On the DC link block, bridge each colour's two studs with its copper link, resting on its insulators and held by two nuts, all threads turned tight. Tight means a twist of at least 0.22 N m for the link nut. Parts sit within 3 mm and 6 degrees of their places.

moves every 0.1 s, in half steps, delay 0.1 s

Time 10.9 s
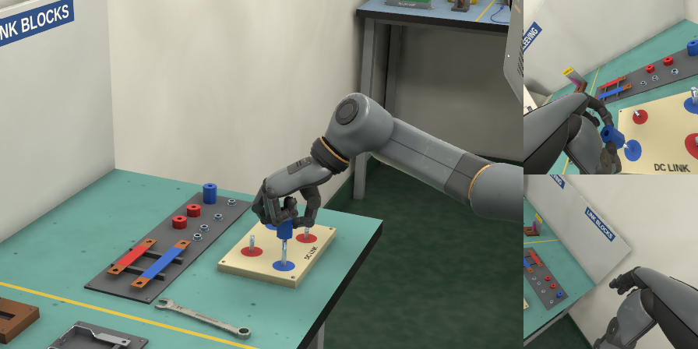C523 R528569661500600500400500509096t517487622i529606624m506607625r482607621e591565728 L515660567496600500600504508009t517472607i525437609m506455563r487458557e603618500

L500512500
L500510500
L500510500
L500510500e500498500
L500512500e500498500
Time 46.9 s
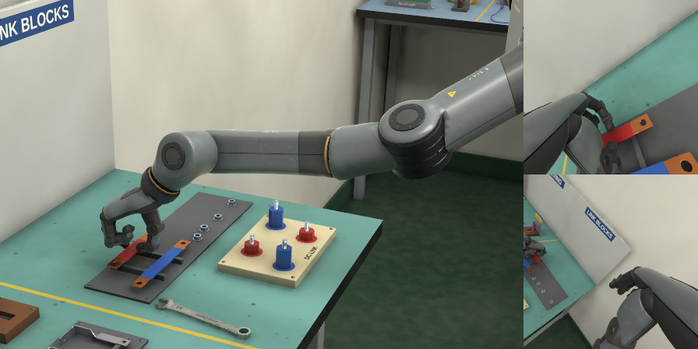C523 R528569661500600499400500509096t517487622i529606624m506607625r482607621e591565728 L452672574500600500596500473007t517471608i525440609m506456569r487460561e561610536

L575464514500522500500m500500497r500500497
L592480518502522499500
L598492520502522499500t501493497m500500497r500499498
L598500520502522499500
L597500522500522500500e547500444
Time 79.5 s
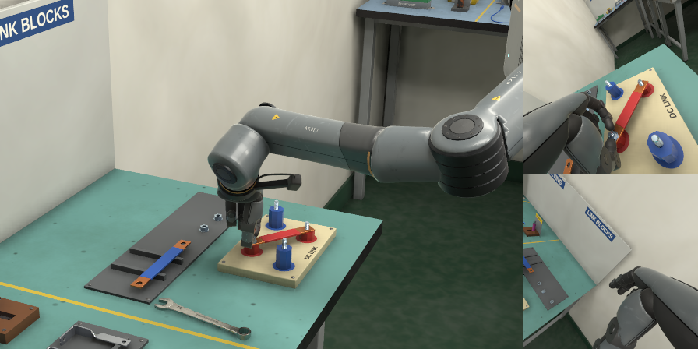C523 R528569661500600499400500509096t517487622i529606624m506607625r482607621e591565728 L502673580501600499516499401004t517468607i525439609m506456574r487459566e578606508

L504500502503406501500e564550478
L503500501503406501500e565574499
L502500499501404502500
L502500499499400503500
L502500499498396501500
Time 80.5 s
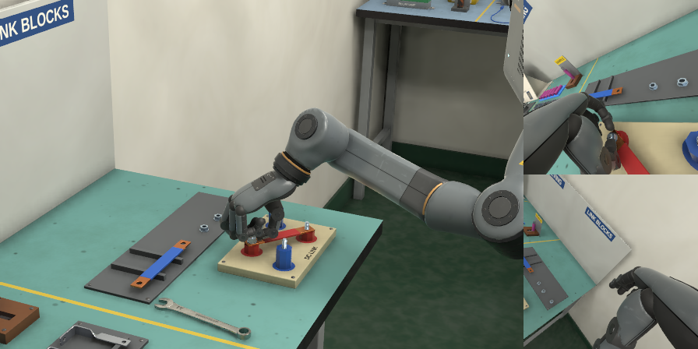C523 R528569661500600500400500509096t517487622i529606624m506607625r482607621e591565728 L502672579499600502596500529004t517468607i525439609m506456575r487459567e593635523

hold
hold
hold
Lt500496501i499505500
hold
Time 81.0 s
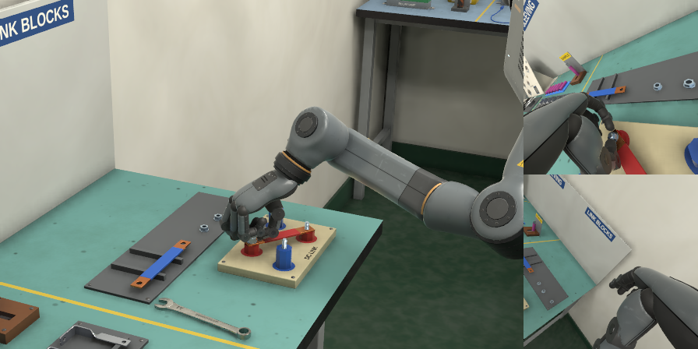C523 R529569661500600500400500509096t517487622i529606624m506607625r482607621e591565728 L502672579499600501595500532004t517468607i525439609m506456575r487459567e593636524

Lt500496500i499505500
Lt501499498i500502498
Lt501497497i500504497m500500498r500500499
Lt501496498i500505497r500500498
L500502500500502500500m500500497
L500502500500504500500t501495499r500500498
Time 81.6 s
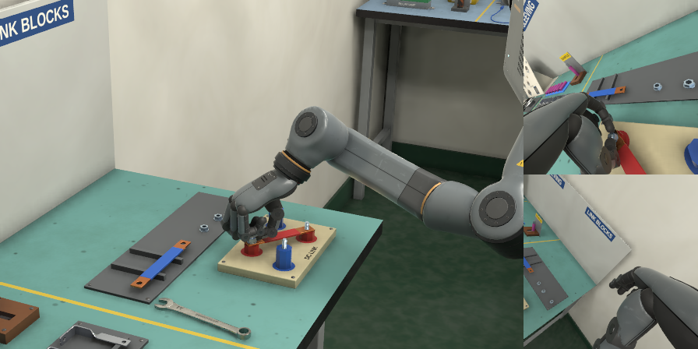C523 R528569661500600500400500509096t517487622i529606624m506607625r482607621e591565728 L502672579499600501595501531001t517467607i525443609m506456573r487459565e593636524

L500502500500506500500t501494498i500506497m500500498r500500498
Lm500500498
L500502500500504500500t501493497i500507496
L500502500500506500500
L500502500500506500500t501492497i500508496m500500499r500500499
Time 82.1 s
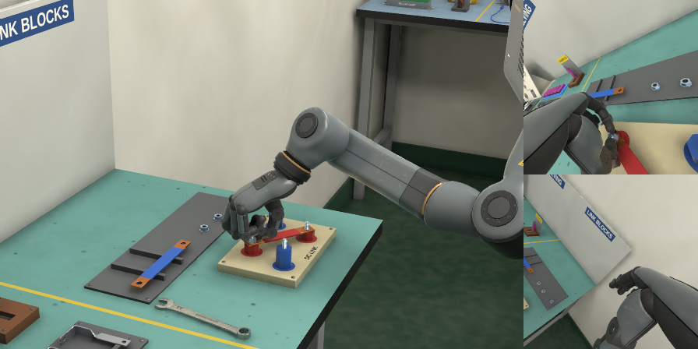C523 R529569661500600500400500509096t517487622i529606624m506607625r482607621e591565728 L502672579499600501596501528001t518467607i525442609m506456571r487459563e593635523

L500502500500506500500
Lt501490496i499509495m500500499r500500499
L500502500499504498500
L500502500499506498500t501489495i499510494m500500499r500500499
L500502500500506500500e498492489
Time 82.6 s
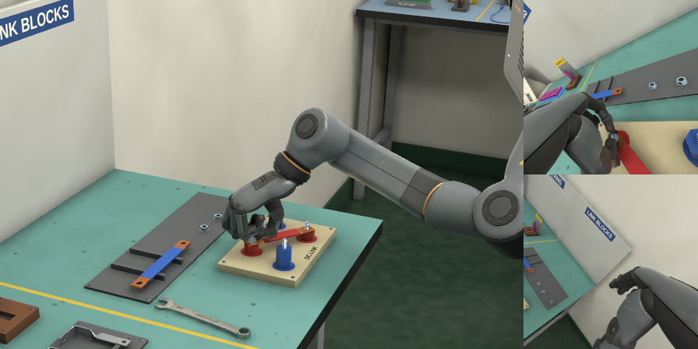C523 R529569661500600500400500509096t517487622i529606623m506607625r482607621e591565728 L502672579500600501597500523001t517466608i525442609m506456569r487459562e593635522

L502502499500506500500t501488495i499511494m500500499r500499499
L502502499500506500500t502488494i499512493m500500499
L500502500500504500500
L500502500500504500500t502487494i499513492m500500499r500500499
L500502500500506500500
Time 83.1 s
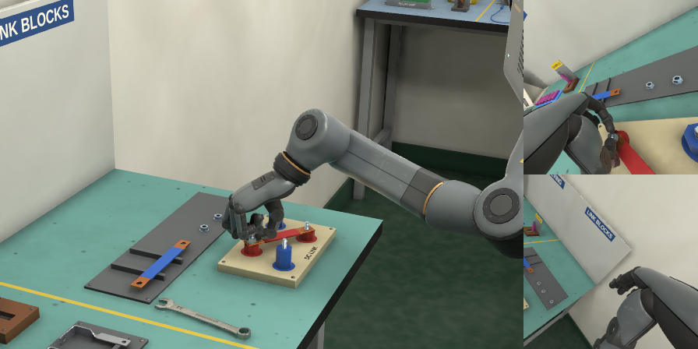C523 R529569661500600500400500509096t517487622i529606624m506607625r482607621e591565728 L502672579499600501598501519000t517466608i525442609m506456568r487458561e593633521

L500502500500506500500t502486493i499514491m500500499
L500502500500510500500
L499504498500520500500t503485492i499515490r500500499
L499504498500528500500
L499506498500532500500t503483492i499516490m500499499
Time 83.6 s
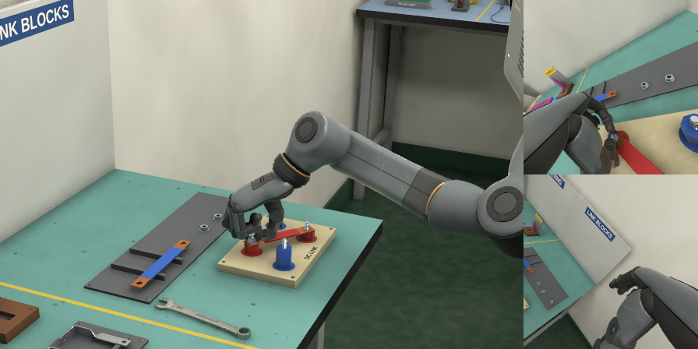C523 R529569661500600499400500509096t517487622i529606624m506607625r482607621e591565728 L502672579499600501600501507000t517466607i525443609m506456567r487459560e593632519

L499508498500534500500
L499508498500534500500t503482491i498517489m500500499r500499499
L499508498500532500500
L499510498500532500500t503481490i498518488m500500499
L500510500499532498500
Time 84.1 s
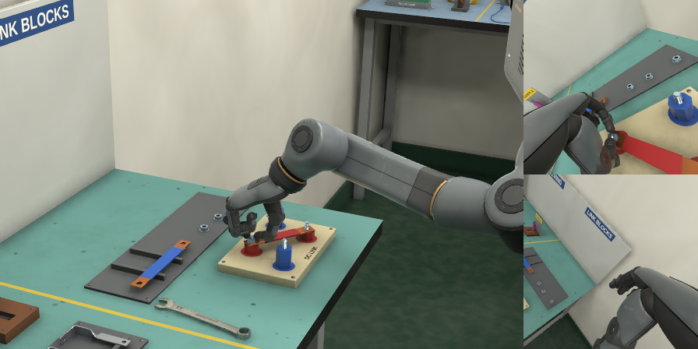C523 R529569661499600499400500509096t517487622i529606624m506607625r482607621e591565728 L502672579499600501597501475001t517466608i525442609m506456566r487458558e594626512

L500510500499534498500t503480489i498519487m500500499r500500499
L500508500500530500500
L500508500500522500500t503479488i498520486m500500499
L500510500499516498500
L500510500499514498500t502478487i498521484m500499499r500500499
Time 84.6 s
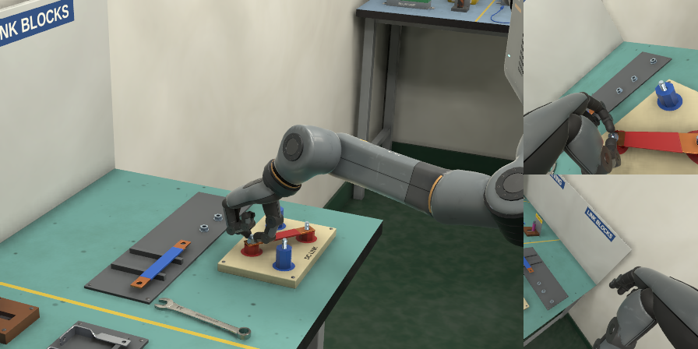C523 R529569661500600500400500509096t517487622i529606624m506607625r482607621e591565728 L502672580499600500589501455001t518466608i525442610m506456565r487458558e592622509

L500510500499512498500
L500510500500512500500
L500508500500510500500
hold
hold
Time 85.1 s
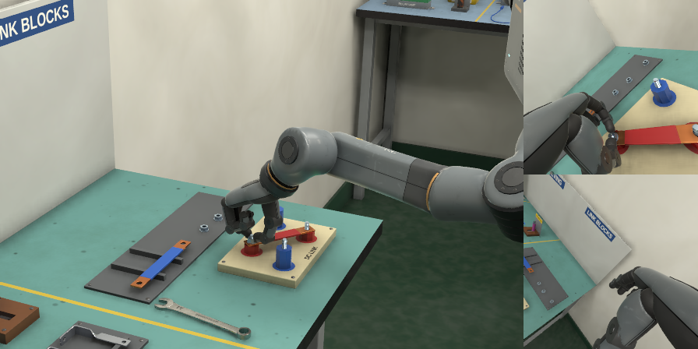C523 R529569661500600500400500509096t517487622i529606624m506607625r482607621e591565728 L502672580499600500585501447002t518467608i525442610m506455564r486458557e591620507

L500508500499510498500
L500508500499518498500
L500510500500520500500
L500510500500520500500
L500510500499514498500
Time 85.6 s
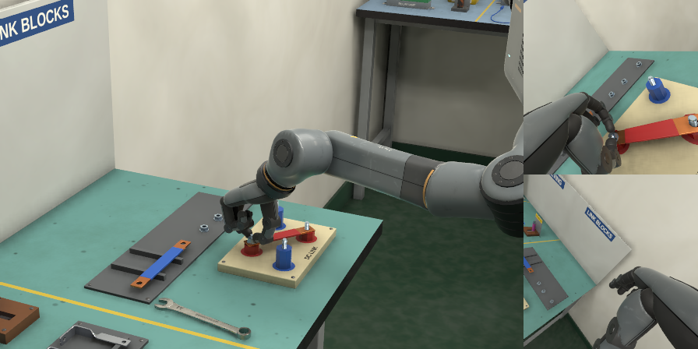C523 R529569661499600500400500509096t517487622i529606624m506607625r482607621e591565728 L501672580499600500577501436002t518467608i525442610m506455564r486458557e589617506

hold
hold
L498500501500500500500
hold
hold
hold
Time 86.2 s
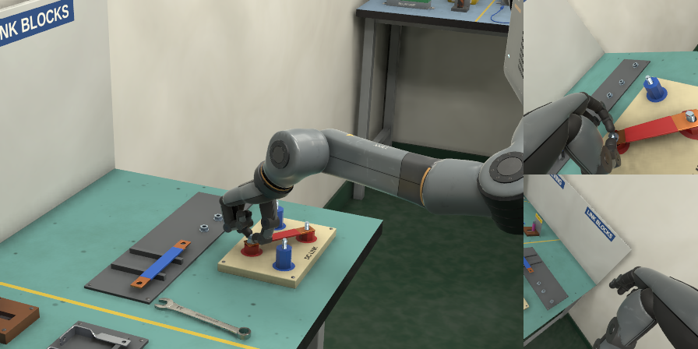C523 R529569661500600500400500509096t517487622i529606623m506607625r482607621e591565728 L501672580500600500576500435002t518467608i525442610m506455564r486458557e589616506

L500500500500500500500
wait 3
Lt502478488i498521485m500500499
Lt501489495i499511494
Lt500501500i500501500m500500501
Li500499500m500500501
Lt500502500i500498500
Lt500503500i500497500
Li500497500
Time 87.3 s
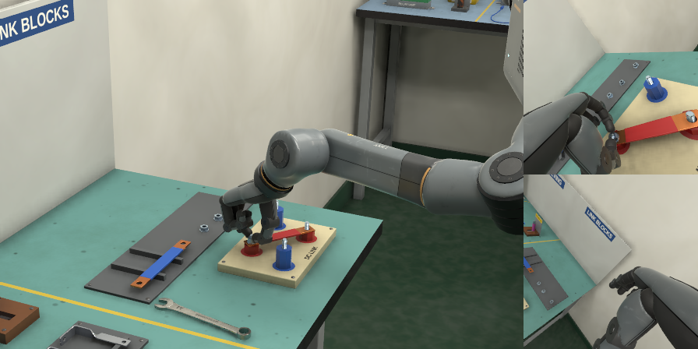C523 R528569661500600500400500509096t517487622i529606624m506607625r482607621e591565728 L501672580500600500576500435003t518468608i525441610m506455564r486458557e589616506

Lt500501500i500497500m500501503r500501503
Li500499499m500501506r500501505
Lt500499500m500501507r500501505
Lm500501507r500501506
Lm500500505r500501505
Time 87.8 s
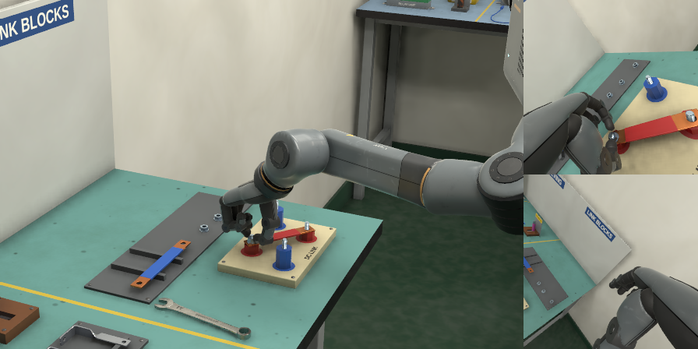C523 R528569661500600500400500509096t517487622i529606624m506607625r482607621e591565728 L501672580500600500576500435006t518470608i525438609m506456570r487459561e589616506

hold
Lr500500502
hold
Lr500500501
L500502500500488500500
L502506499502464499500
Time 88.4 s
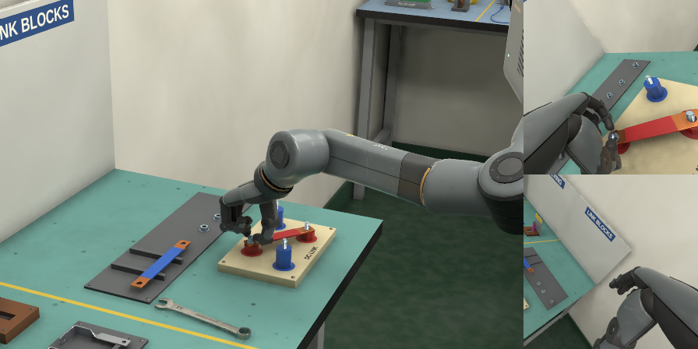C523 R528569661500600500400500509096t517487622i529606624m506607625r482607621e591565728 L501672580500600500577500436005t518469608i525439609m506456574r487460566e589617506

L504506500502442499500
L504502500500424500500
L502500499498438501500
L500500500498470501500
hold
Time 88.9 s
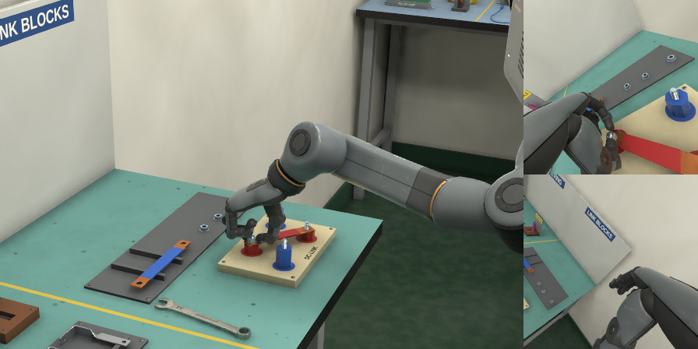C523 R529569661500600500400500509096t517487622i529606624m506607625r482607621e591565728 L502673579500600501598501479005t518469608i525439609m506456574r487460567e594627512

hold
Li500501500
Lt500495500i500505500
hold
Li500505500
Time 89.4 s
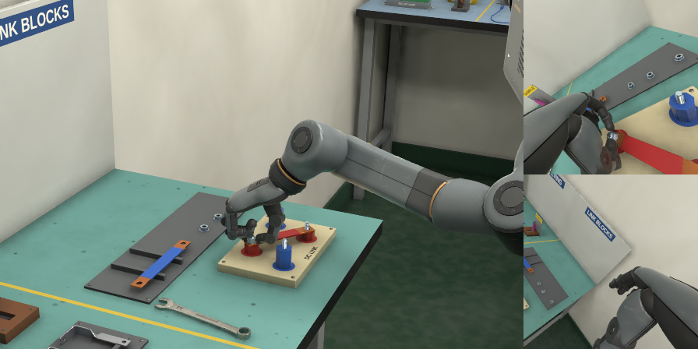C523 R528569661500600500400500509096t517487622i529606624m506607625r482607621e591565728 L502673579499600500599501483004t518468608i525440609m506456574r487460567e594628513

Lt501496497i500505497
Lt502487493i499512492m500500497r500500497
Lt504480488i499519486
Lt504478487i499520485m500500497r500500497
Lt504477487i498521485m500500497r500500497
Lm500500497r500500497
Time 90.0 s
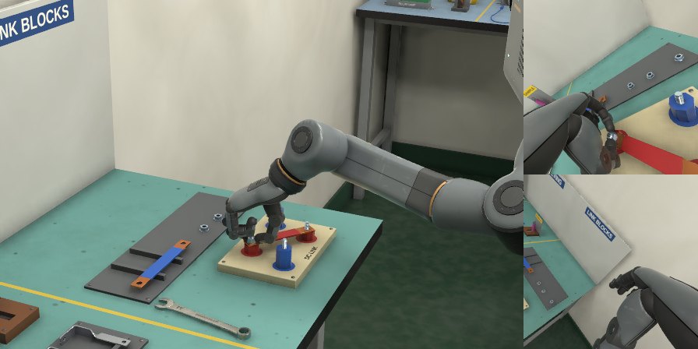C523 R528569661500600500400500509096t517487622i529606624m506607625r482607621e591565728 L502673579499600500598501483002t517467608i525441610m506456571r487460563e594628513

Lm500500497r500500497
Lt504477486m500500497r500500497
hold
L501498497m500500497r500499497
hold
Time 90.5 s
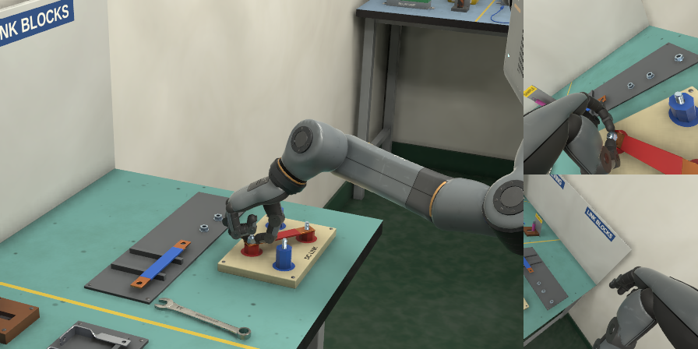C523 R529569661500600500400500509096t517487622i529606624m506607625r482607621e591565728 L502673579499600500598501483002t517467608i525441610m506456567r487460559e594628513

L499498498500502500500i498522484m500500497
Lm500499498r500499499
hold
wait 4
L499498498500502500500
hold
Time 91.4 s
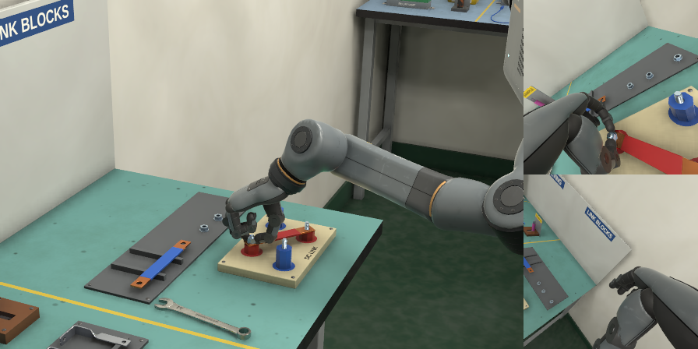C523 R528569661500600500400500509096t517487622i529606624m506607625r482607621e591565728 L502673579500600500598500482002t517467608i525441610m506455564r487458557e594628513

hold
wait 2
L501498497500502500500
L499500498
L500500500500504500500
L502502499500504500500
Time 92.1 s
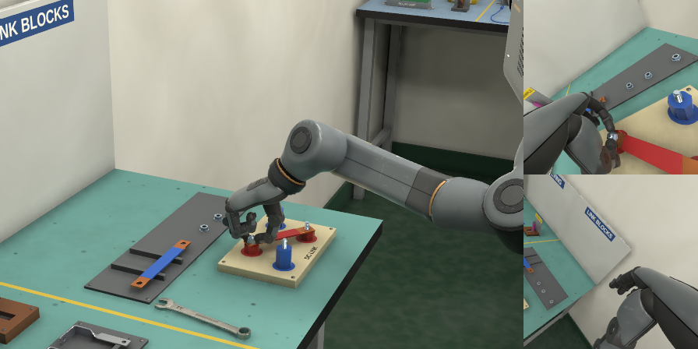C523 R528569661500600499400500509096t517487622i529606624m506607625r482607621e591565728 L502673579500600500598500480002t517467608i525441610m506455564r487458557e594627513

L499504498500504500500
L499504498500504500500
L502504499500504500500
L500504500502506499500
hold
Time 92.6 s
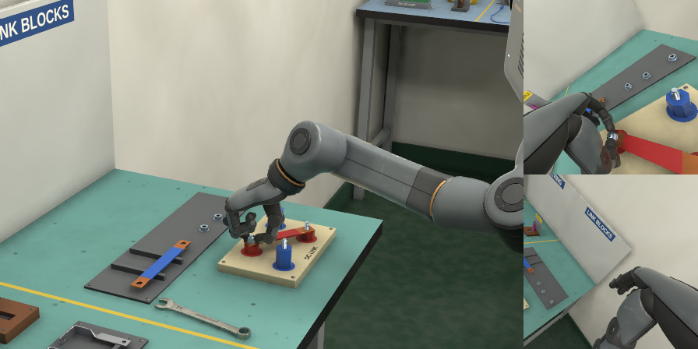C523 R529569661500600499400500509096t517487622i529606624m506607625r482607621e591565728 L502673579499600500597501476002t517467608i525441610m506455564r487458557e594627512

L499504498500504500500
L500504500500504500500
L500504500500504500500
L500504500500504500500
hold
